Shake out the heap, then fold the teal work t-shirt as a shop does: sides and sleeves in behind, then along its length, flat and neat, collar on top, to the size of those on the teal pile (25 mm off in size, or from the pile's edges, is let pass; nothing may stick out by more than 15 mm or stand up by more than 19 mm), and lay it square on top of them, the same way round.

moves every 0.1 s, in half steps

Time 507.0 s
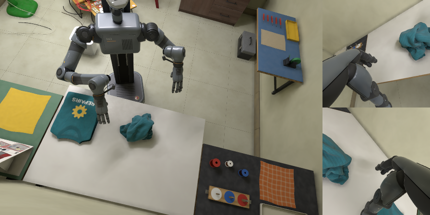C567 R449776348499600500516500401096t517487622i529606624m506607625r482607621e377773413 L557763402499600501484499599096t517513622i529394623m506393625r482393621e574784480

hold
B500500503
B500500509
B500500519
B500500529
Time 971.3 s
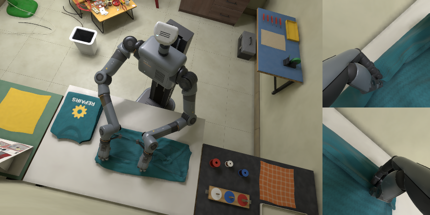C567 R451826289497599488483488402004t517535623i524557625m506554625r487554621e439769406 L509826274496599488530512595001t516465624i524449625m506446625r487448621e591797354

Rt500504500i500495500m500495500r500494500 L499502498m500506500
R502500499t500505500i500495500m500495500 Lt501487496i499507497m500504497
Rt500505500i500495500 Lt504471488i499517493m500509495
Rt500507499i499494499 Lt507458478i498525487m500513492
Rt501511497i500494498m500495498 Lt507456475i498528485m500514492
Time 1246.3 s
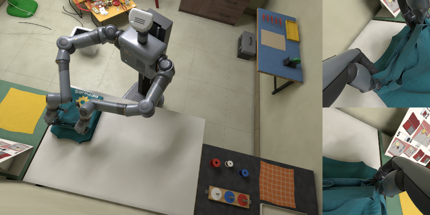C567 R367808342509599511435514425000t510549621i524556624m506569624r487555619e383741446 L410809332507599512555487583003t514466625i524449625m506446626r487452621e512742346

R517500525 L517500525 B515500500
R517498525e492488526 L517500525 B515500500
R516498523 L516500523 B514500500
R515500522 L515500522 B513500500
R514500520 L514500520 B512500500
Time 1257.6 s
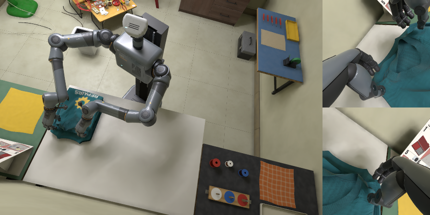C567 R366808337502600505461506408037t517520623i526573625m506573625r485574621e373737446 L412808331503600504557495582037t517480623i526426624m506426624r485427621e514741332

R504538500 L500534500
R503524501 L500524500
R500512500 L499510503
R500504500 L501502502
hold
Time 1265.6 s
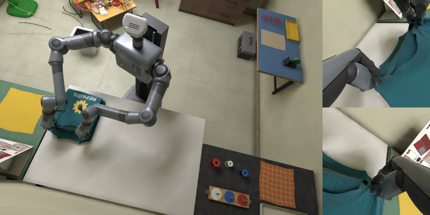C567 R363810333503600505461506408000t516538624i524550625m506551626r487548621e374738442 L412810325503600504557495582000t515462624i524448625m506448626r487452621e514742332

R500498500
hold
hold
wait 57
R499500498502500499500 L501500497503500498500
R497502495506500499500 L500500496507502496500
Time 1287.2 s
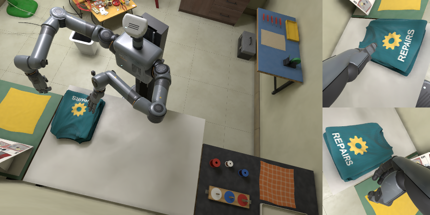C567 R354772391488590541527543414028t517525624i526569625m506569625r485569621e375716477 L440775374526593526568464564027t559397574i533361601m506347601r478356598e525719331

L515522526488520519500
L515526526488522519500
L512528525488522519500t499500500e518534492
L506528527489522513500e500600488
L502520520493516508500e488682500
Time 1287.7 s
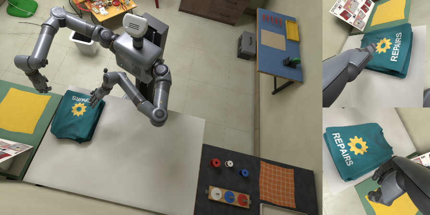C567 R354772391488590541527543414028t517525624i526569625m506569625r485569621e375716477 L443781381514598511584482551027t558397574i533361601m506347602r478356597e529731329

L504512502498506508500e493712525
L505510497498504508500e496686549
L505512501495506507500e491658565
L506516506493510508500e493658592
L505528509492516514500e505670633
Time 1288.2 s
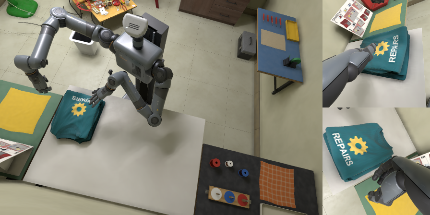C567 R354772391488590541527543414028t517525624i526569625m506569625r485569621e375716477 L443785381505600507589492545027t558397574i533360601m506347602r478356597e527780344

L506536510489520518500e521656661
L508538509486520520500e537620668
L506538506486522520500e547584662
L502540503489524520500e553556652
L496540498490524519500e556530618
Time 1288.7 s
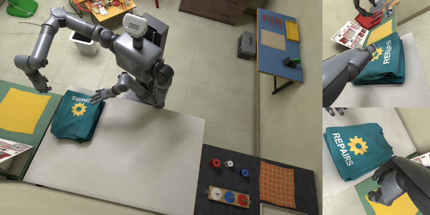C567 R354772391488590541527543414028t517525624i526569625m506569625r485569621e375716477 L444795382486599498596514526027t558397574i533360601m506347602r478356597e537810387

L487542494495524519500e558508561
L478542490498524520500
L471544486499524522500
L466546485499524522500
L465548488499526522500
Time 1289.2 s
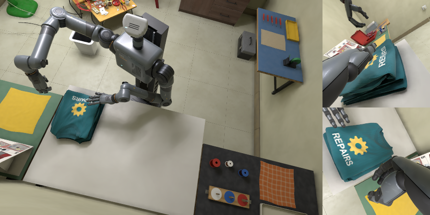C567 R354772391488590541527543414028t517525624i526569625m506569625r485569621e375716477 L435806380467594501594533502027t558397574i533360600m506347602r478356597e550810394

L471550489500526521500
L479552491500524521500
L487556494498518517500
L494562497
L496560500501502502500
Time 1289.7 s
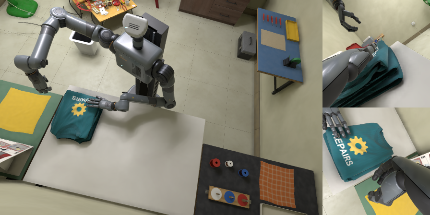C567 R354772391488590541527543414028t517525624i526569625m506569625r485569621e375716477 L431822378455589506588545487027t558397574i533360600m506347602r478356597e558808389

L498548501
L500530500
L500514500
hold
Li500497496
Li500496495
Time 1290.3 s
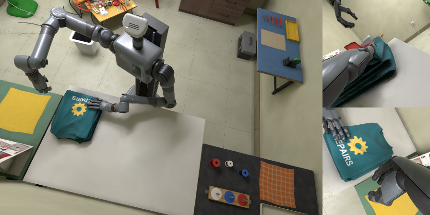C567 R354772391488590541527543414028t517525624i526569625m506569625r485569621e375716477 L430828378455589507588545487027t558397574i533360600m506347602r478356597e559807389

Li501496494
hold
Li500498497
hold
L500502500
L500506500
L502510499
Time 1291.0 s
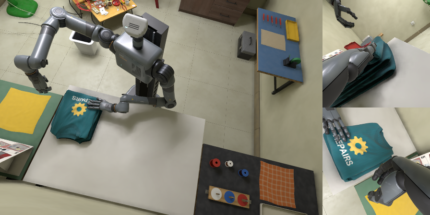C567 R354772391488590541527543414028t517525624i526569625m506569625r485569621e375716477 L430828378455589507588545487027t558397574i533359599m506347602r478356597e559807389

L502510499
L500510500i500497496
L501510502i500497495
L501510502i500497495
L500508500
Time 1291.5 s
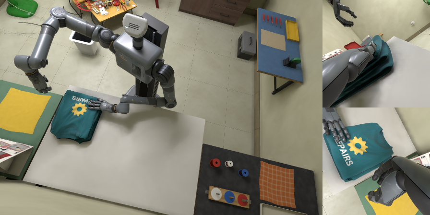C567 R354772391488590541527543414028t517525624i526569625m506569625r485569621e375716477 L430830378455589507588546487028t558397574i533358597m506347601r478356597e559807389

L500508500i500497495
Li500497495
L498506501i500498494
L498506501i500497493m500501500
L500506500
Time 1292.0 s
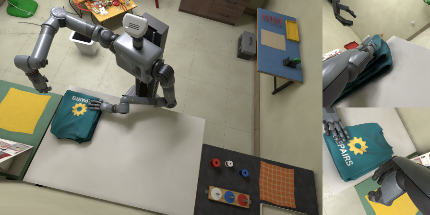C567 R354772391488590541527543414028t517525624i526569625m506569625r485569621e375716477 L430832378455589507588546488030t558397574i534355591m506347601r478355596e559807389

L500506500i500500498
L500506500t500500501i500502502m500501501
Li500502504
L500506500i500502504
Li500502504m500501502
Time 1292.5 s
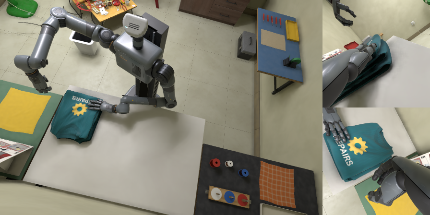C567 R354772391488590541527543414028t517525624i526569625m506569625r485569621e375716477 L430832378454589507588546487030t558397574i534355592m506347600r478355596e559807389

Lt501500500i500503504
Li500502503m500502503r500502502
Lt502500499i499503505
Li499503505r500502503
L500506500t501500500
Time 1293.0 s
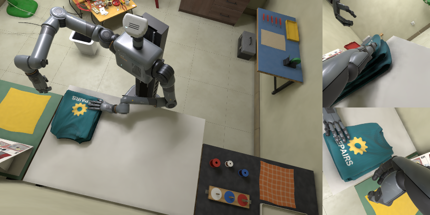C567 R354772391488590541527543414028t517525624i526569625m506569625r485569621e375716477 L430832378454589507588546488029t560397574i533357596m506347601r478355596e559807389

L500508500
L500510500
Lt499500500
L500510500t498499500r500503503
hold
L500510500t497499500m500502501
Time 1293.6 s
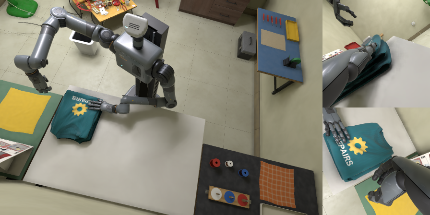C567 R354771391488590541527543414028t517525624i526569625m506569625r485569621e375716477 L430832378453588507587547487028t559397574i533357596m506347601r478356597e560807389

Lt499500500
Lt499500500
Lt499500501
hold
hold
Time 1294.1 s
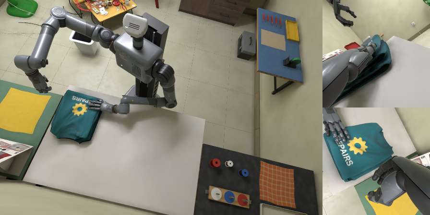C567 R354771391488590541527543414028t517525624i526569625m506569625r485569621e375716477 L430832378453588507587547487028t558397574i533357596m506347601r478356597e560807389

Lt498499500m500501502
L500500500500500500500
L500494500501500497500t499500500
L499488498499500494500
L499474498499500494500t499500500
L499460498500500496500t500500499
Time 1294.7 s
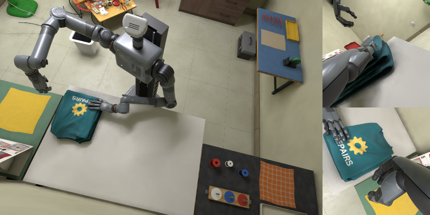C567 R354772391488590541527543414028t517525624i526569625m506569625r485569621e375716477 L430830378455589507588546487027t557397574i533358598m506348602r478357599e559807389

L498458497498500497500t501500500i500500499m500499499r500499499
L499466494t501500500i500499498r500498498
L496476486i500498498
L493484472
L493490460
